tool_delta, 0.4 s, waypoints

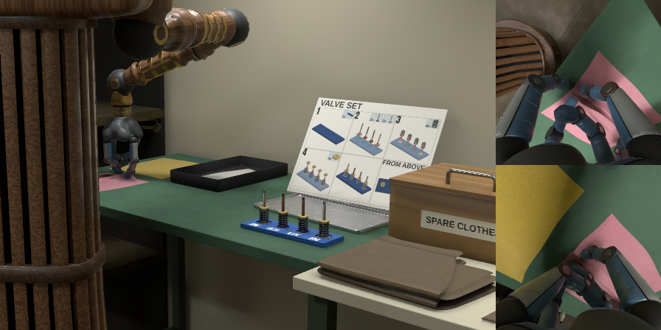R -388 518 2444, 0 100 1, -73 1 -69, 0, tips 0 35 115, 21 0 179, 0 -7 139, -20 0 179. L -539 518 2307, 0 100 0, -69 0 73, 13, tips 0 18 179, 37 0 179, 0 -15 179, 26 0 114. Base. Camera 1377, 0 20 98, 100 0 0

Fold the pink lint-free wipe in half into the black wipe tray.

R500500500t500499504i499500500m500494491r500500500 L500500500500500500487t500488498i500500500m500509497r500500500 B500500500
